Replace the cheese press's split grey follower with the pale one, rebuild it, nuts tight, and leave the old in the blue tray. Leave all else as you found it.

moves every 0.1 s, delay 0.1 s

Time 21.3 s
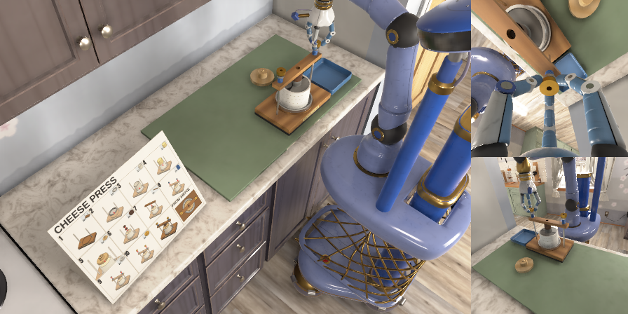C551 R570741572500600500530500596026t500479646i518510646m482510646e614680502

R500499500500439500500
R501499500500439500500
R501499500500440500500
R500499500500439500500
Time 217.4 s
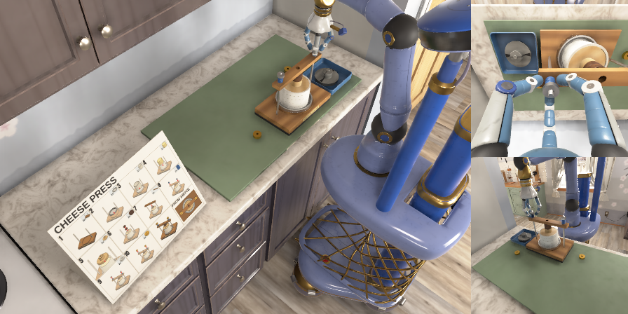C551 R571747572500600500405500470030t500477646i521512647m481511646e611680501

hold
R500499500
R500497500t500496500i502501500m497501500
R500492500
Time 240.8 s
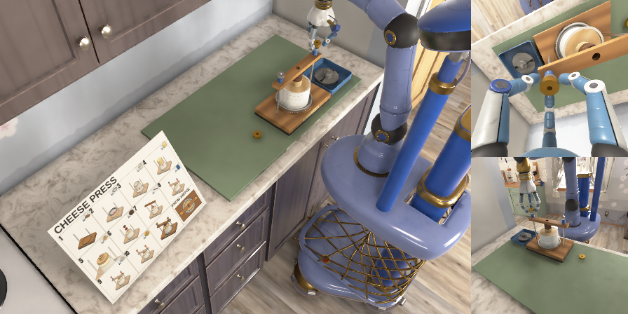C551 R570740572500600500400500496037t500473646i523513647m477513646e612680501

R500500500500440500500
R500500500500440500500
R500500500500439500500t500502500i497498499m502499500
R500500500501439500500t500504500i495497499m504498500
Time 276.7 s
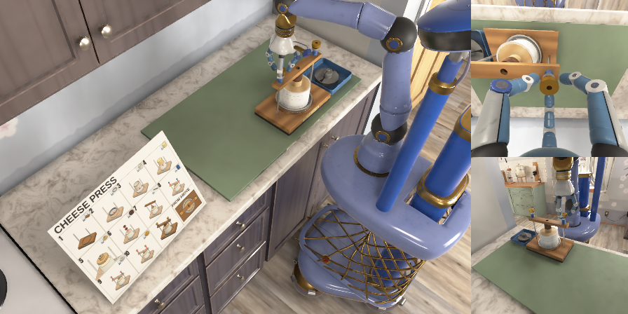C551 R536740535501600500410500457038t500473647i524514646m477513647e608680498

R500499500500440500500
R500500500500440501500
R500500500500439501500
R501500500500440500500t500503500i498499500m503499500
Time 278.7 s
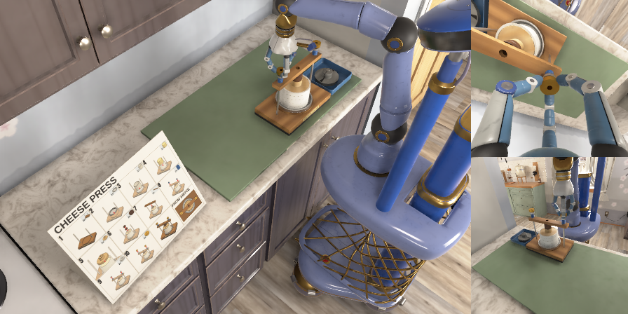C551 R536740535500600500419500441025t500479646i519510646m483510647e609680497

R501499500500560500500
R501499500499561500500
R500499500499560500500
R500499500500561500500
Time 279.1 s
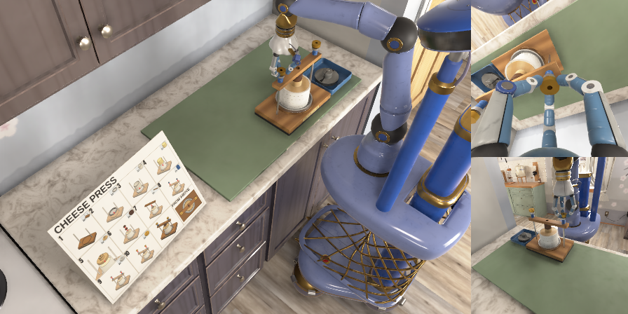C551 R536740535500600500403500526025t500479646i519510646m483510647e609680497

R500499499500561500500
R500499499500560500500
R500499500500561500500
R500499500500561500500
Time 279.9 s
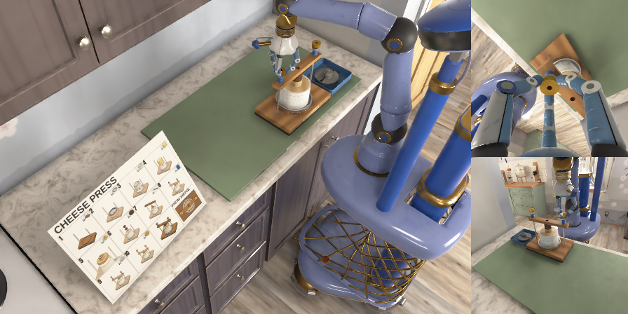C551 R536741535500600500547500588025t500479646i518511646m482510647e608680497

R499500500500561500500t500511495i487494493m514491493
R500499500500561500500t500503499i496498498m505497498
R500499500500552500500t500499500i501500500m499500500
R500500500500510500500t500498500i501500500m499500500
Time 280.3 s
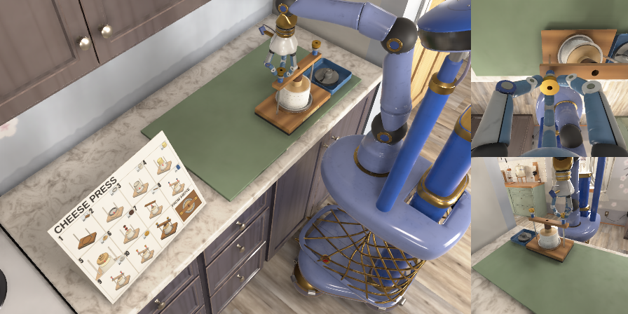C551 R536740535500600500598500520027t500479647i519511646m481510647e608680497

R500500501500466500500t500498500i501501500m499500500
R500500501500445500500t500498500i502501500m499501500
R500500500500440500500t500496500i503501500m497502500
R500500500500439501500t500497500m498502499
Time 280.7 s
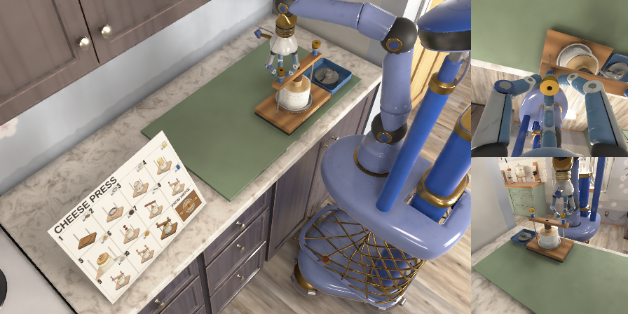C551 R536740535500600500579500562032t500476647i521512646m479511647e608680497

R500500500500439501500m497502499
R500499500500440500500
R500499500500440500500m499501500
R500500500500439500500
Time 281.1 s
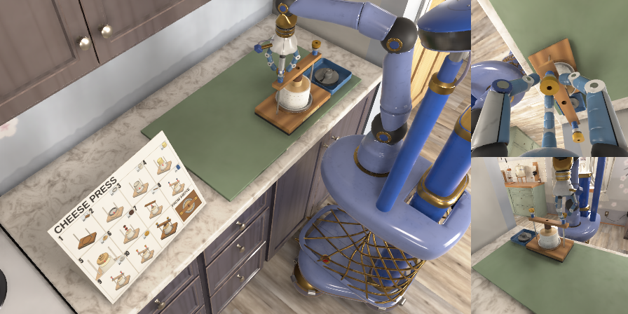C551 R536740535500600500501500600037t500474647i523513646m476513646e608680497

R501500500500439500500
R500500500500440500500
R500500500500440500500
R500500500500439500500
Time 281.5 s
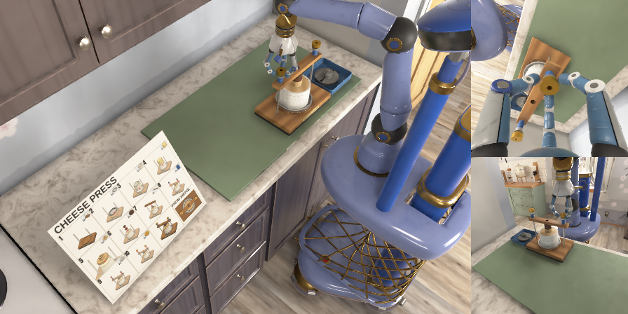C551 R536740535500600500422500563038t500474647i523513646m476513647e608680497

R500500500500439500500
R500500500500440500500
R500500500500440500500
R500499500500440500500
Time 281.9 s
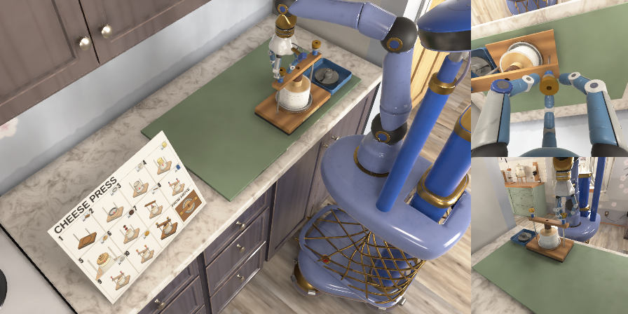C551 R536741535500600500402500478038t500474647i523513646m476513647e609680497

R500499500500439500500
R500500500500440500500
R500500500500440500500
R500500500500440500500
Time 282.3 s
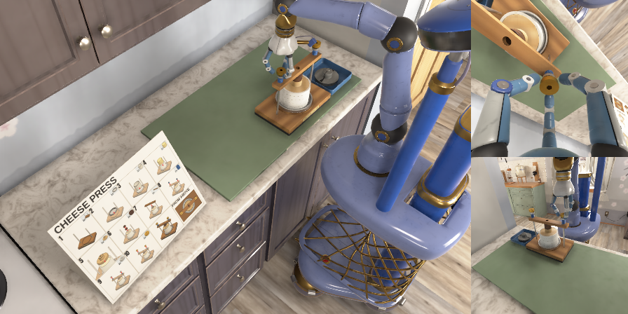C551 R536740535500600500456500410038t500474647i523513646m476513647e609680498

R500500500500439500500t500503500i498499500m503499500
R501500500500439501500t500505500i496498500m504498500
R501500500500444501500t500505500m504498500
R500499500500464500500t500505500i496498500m504498500
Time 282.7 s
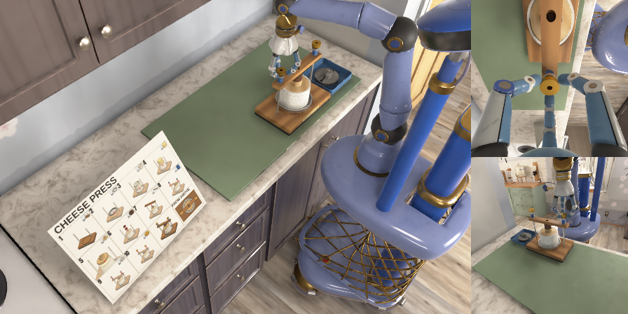C551 R536741535500600500542500409032t500477647i521512646m479512647e609680498

Rt500500499i496498500m504498500
R500500500500498500500i500499500m504498500
Rt500505498i496497498m504498498
Rt500511497i489493495m510494495
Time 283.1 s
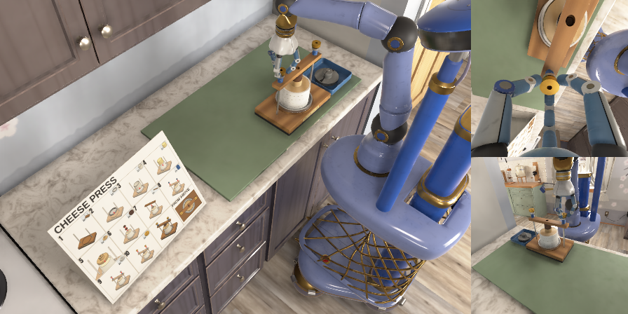C551 R536740535500600500561500421029t500477646i519511647m481511647e609680498

R500500501500504500500t500513496i486492493m513493493
R500500500500525500500t500512495i486491492m513492493
R500500499500547500500m513492493
R500500499500557500500t500512495i485491492m514491493
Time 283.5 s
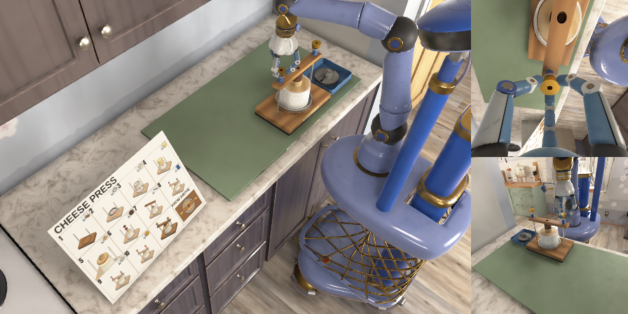C551 R536741535500600500539500408026t500480646i518511646m482511646e609680498

R500500500500558500500t500514494i483490491m516490491
R500500500500559500500t500516493i481489490m517489490
R500500500500560499500t500517492i480489489m518488489
R500499500499560500500
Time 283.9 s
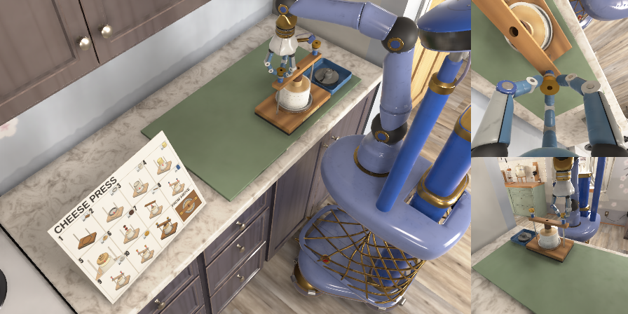C551 R536741535500600501455501411025t500480646i518510646m483510646e609680497

R499499500499560500500
R500499500500559500500
R499500500500559500500
R500499500500560500500
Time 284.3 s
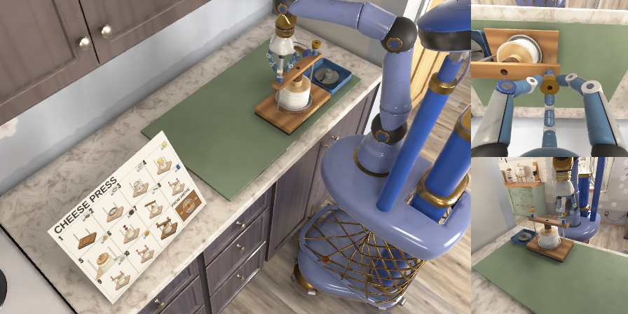C551 R536741535501600500403501478025t500480646i518511646m483510646e608680498

R500499500500560500500
R499500500500560500500
R500499500500558500500
R500499500500555500500
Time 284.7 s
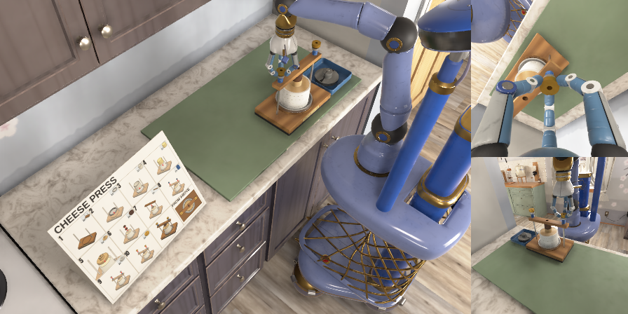C551 R536741535501600500421501561025t500480646i518511646m482510646e608680497

R500500500500550500500
R500499501500545501500
R500499501500540500500
R500500500500535500500
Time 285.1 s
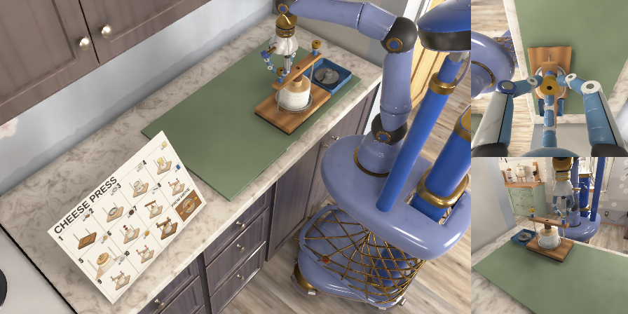C551 R536741535500600499481500598025t500479646i518511646m482510646e608680497

R500500500500530500500
R500499500500527500500
R500499501500524500500t500512495i486492493m512492494
R500499501500523500500i485492493m513490493
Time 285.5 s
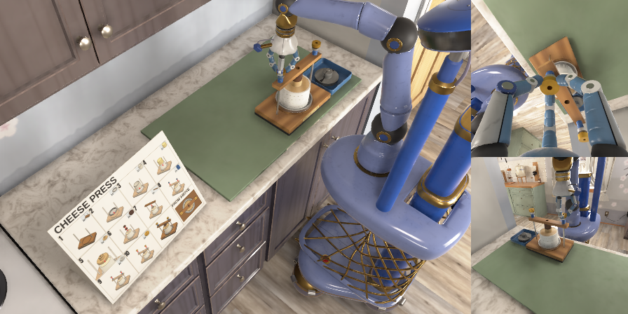C551 R536741535500600499524501597025t500480646i519510646m483511646e608680497

R500500500501523500500t500514494i482492491m514489492
R499500501501523500500t500516492i479492489m515487490
R499499501500522500500t500517492i477492488m516485490
R500500501500517500500m515484490
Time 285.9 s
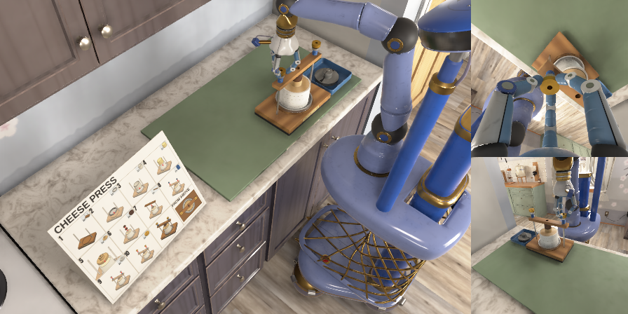C551 R536741535500600500554500584026t500480646i520508646m484512646e609680497

R500500501500512500500i477493488
R500500501500495500500
Ri476494488m514483490
hold
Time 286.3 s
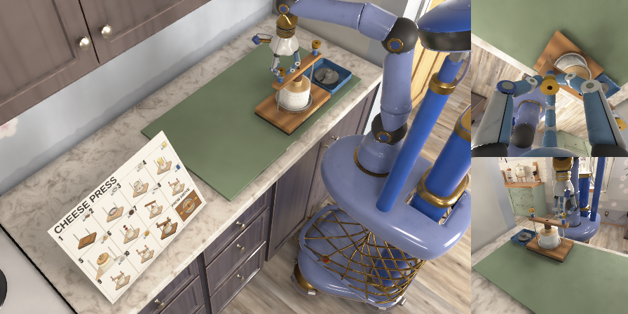C551 R536741535499600500559501581025t500480646i519509646m483511646e609680497

hold
hold
R500500500500507500500
R500500500500514500500
R500500500500517500500
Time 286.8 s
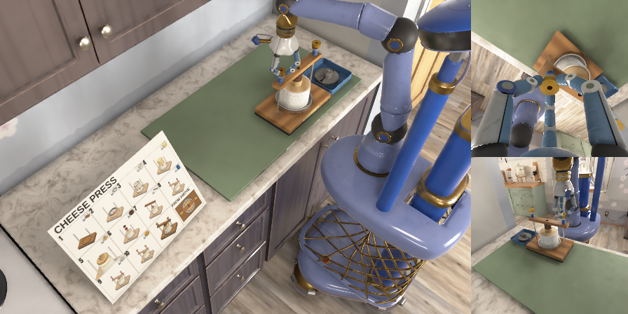C551 R536741535500600500561501579025t500480646i519509646m483511646e609680497

R500500500500516500500t501517492i476495488m514482489
R500500500500510500500
Rt501517492i475498488m512479489
hold
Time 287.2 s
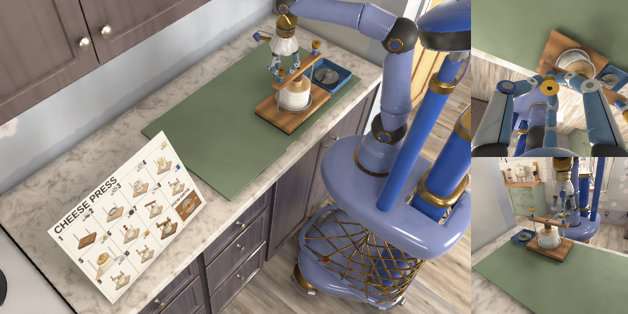C551 R536741535499600500575501566026t500480646i520507646m484514646e609680497

Rt501516492i475499489m512477489
R501499500500502500500
R500499500500506500500t501516492i475500489m512476488
R500500500500510500500
R500500500500513500500t501516492i475502489m512475488
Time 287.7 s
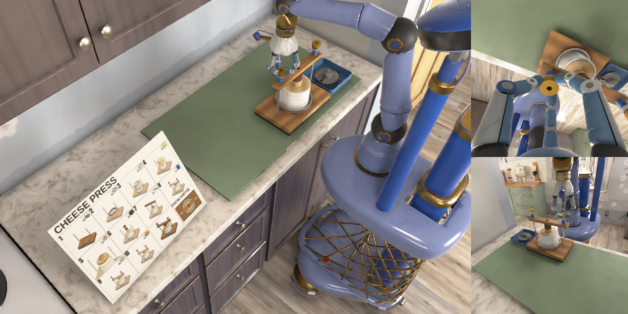C551 R536741535499600500577501564026t500480646i519507645m483514646e609680497

R500499500500513500500
R500499500500508500500t501516493i474502489
Rt501515493i477497489m517483488
hold
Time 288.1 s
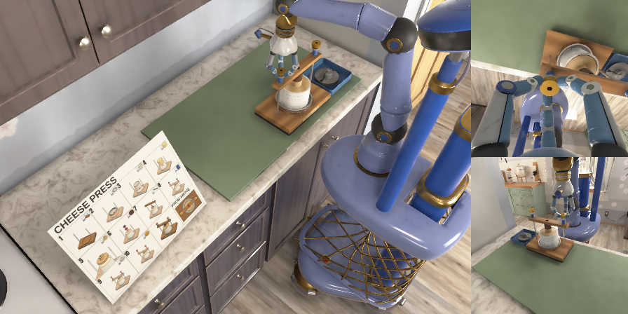C551 R536741535499600500586501552026t500480646i516512646m479508646e608680497

Rt501516493i479494489m518483488
Rt501512495i484494493m514489492
R501499500500496500500t500504499i494499498m505495498
R501499500500491500500t500499500i500501500m499500500
Ri500501500
R500500500500498500500t500499499i501501499m498501499
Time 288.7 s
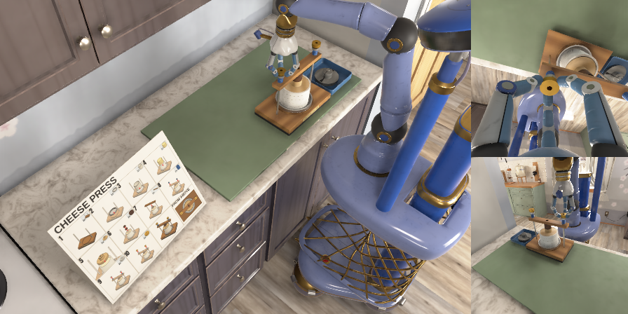C551 R536741535499600500582501558028t500479647i517513646m479509647e609680497

Rt500498499i501501499m498501499
Rt500494500i505503500m495503500
Rt500493500i507502500m496504500
Ri506501501m497504501
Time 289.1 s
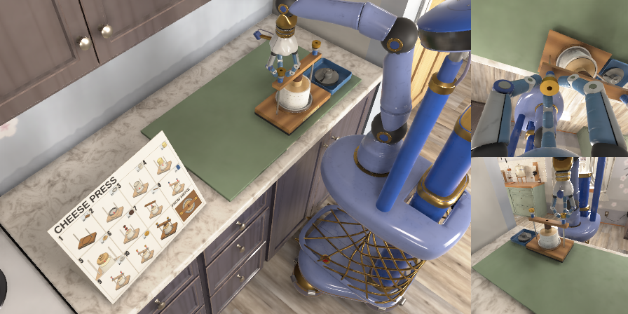C551 R536741535499600500581501559033t500476646i519514646m477510646e609680497

hold
Rm500502500
hold
Ri501500500m500501500
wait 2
R501495500t500494500i506503500m495503500
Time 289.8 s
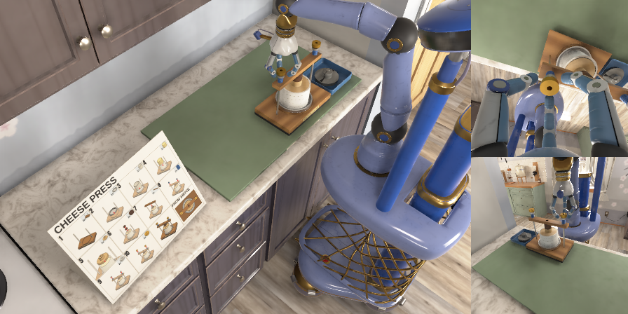C551 R536741535499600500581501559044t500470646i526515646m474515646e609680497

R502489499t500492500i507504500m493504500
R507481497
R514475493
R523472489
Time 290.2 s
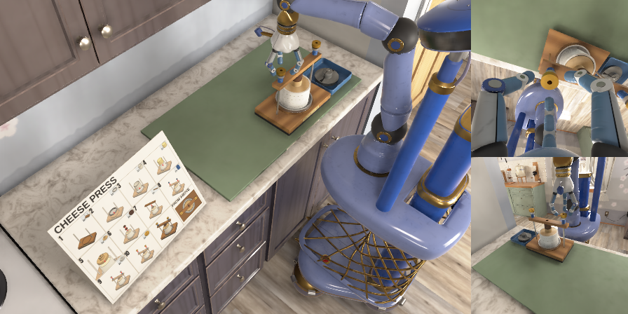C551 R537736534499600500581501559057t500463646i532518647m468518647e610679496

R528471486500500499500
R527476487
R522483489
R514491493
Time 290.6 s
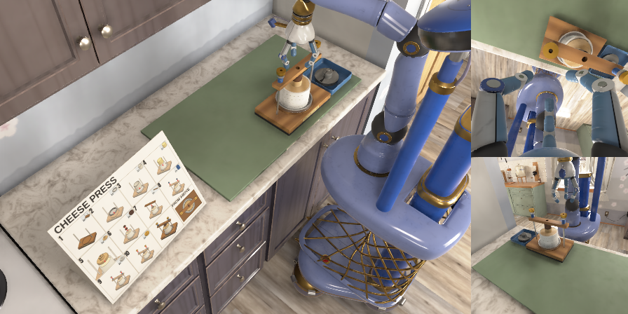C551 R548725529499600500581500559060t500463646i533519647m467519647e619678491

R507498497
R502501499
hold
hold
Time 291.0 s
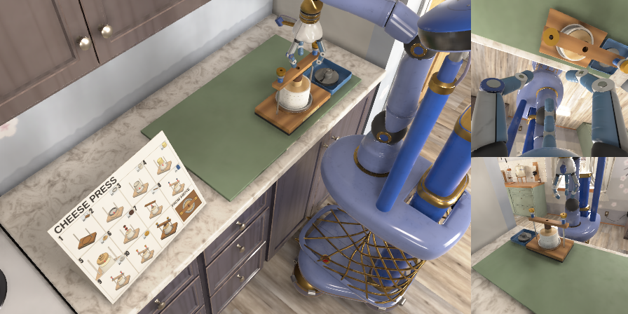C551 R552723527500600500581500559060t500463646i533519647m467519647e622678489

R500500500
hold
hold
hold
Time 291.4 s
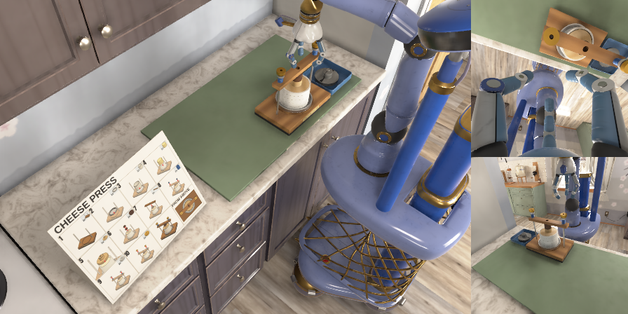C551 R552723527500600500581500559060t500463646i533519647m467519647e622678489

hold
hold
hold
hold
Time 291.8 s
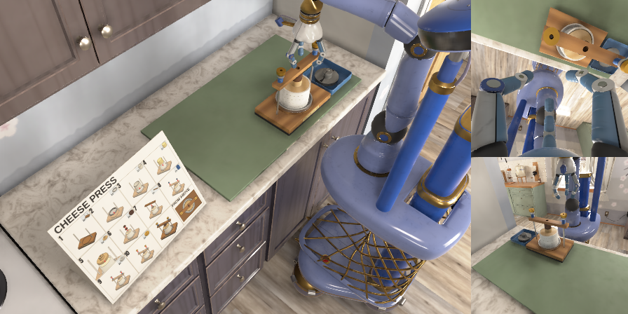C551 R552723527500600500581500559060t500463646i533519647m467519647e622678489

done
